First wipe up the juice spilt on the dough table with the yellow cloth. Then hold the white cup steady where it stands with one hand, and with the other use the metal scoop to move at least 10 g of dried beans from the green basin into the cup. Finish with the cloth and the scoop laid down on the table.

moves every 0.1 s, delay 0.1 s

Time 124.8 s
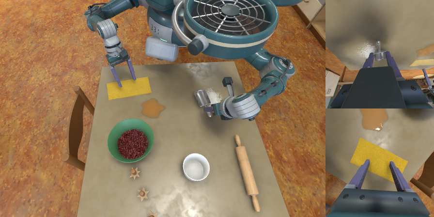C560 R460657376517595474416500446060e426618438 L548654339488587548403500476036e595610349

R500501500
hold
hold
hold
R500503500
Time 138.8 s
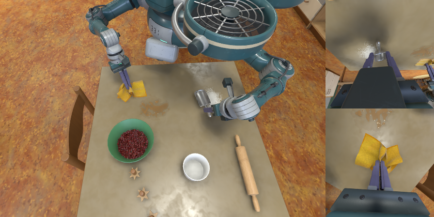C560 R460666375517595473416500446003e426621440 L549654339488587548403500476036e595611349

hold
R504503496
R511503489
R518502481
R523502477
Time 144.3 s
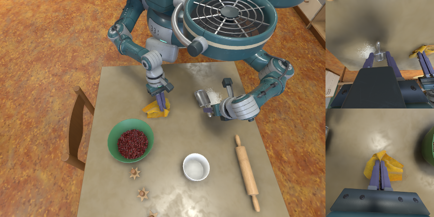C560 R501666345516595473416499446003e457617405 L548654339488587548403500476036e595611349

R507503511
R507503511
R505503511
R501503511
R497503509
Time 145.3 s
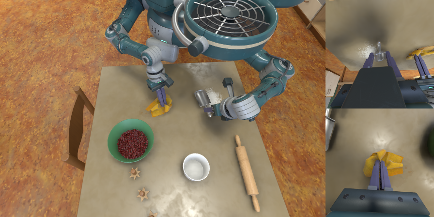C560 R501666351517595474416500446003e453618407 L549654339488587548403500476036e595611349

R488502495
R488502494
R489502494
R489502495
R489502496
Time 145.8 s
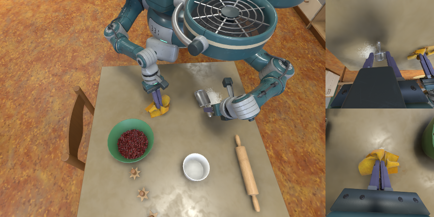C560 R496666348517595474416500446003e452618407 L549654339488587548403500476036e595611349

R488502496
R488502497
R487502498
R490502499
hold
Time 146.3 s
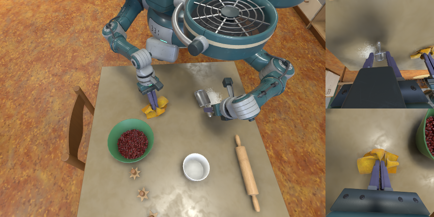C560 R492666347517595474416500446003e451617408 L549654339488587548403500476036e595611349

hold
hold
R497502500
R493502500
R490502500
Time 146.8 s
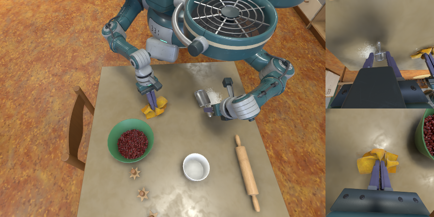C560 R491666347517595474416500446003e450617408 L549654339488587548403500476036e595611349

R488502501
R488502503
R488503504
R490503506
R493503508
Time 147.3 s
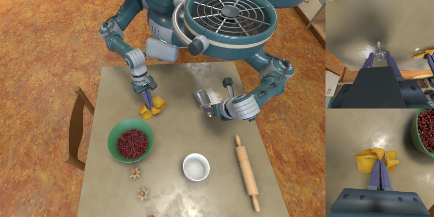C560 R486666348517595473416500446003e447618410 L549654339488587548403500476036e595611349

R496503510
R500503511
R503503511
R506503511
R508503510
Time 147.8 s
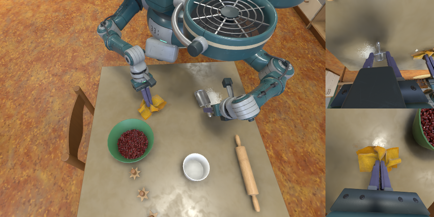C560 R486666351516595473416499446003e445618412 L548654339488587548403500476036e595611349

R509503509
R510503509
R511503508
R511503508
R510503509
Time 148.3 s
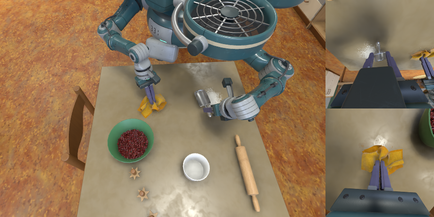C560 R490666354516595473416499446003e445619412 L548654339488587548403500476036e595611349

R507503510
R500503510
R494503509
R490503509
R488503509
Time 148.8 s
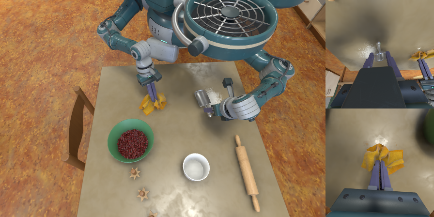C560 R491666357517595473416500446003e444620414 L549654339488587548403500476036e595611349

R487503509
R484503510
R476503513
R469503517
R463503520
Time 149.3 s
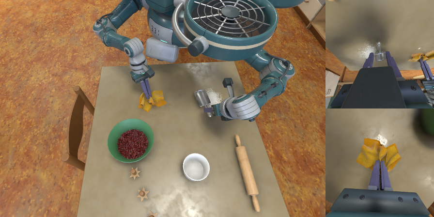C560 R483666362517595473416500446003e438620419 L549654339488587548403500476036e595611349

R462503521
R462503521
R464503520
R466503519
R471503516
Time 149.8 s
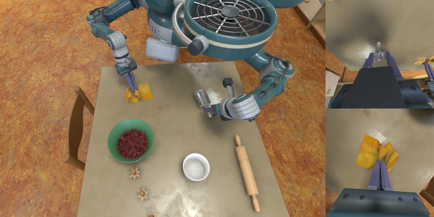C560 R466666372517595473416500446003e428620433 L549654339488587548403500476036e595611349

R481503511
hold
hold
hold
hold
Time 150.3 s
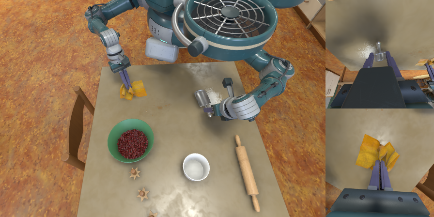C560 R460666375517595473416500446003e425619440 L549654339488587548403500476036e595611349

R504503496
R511503488
R518502481
R521502477
R523502476
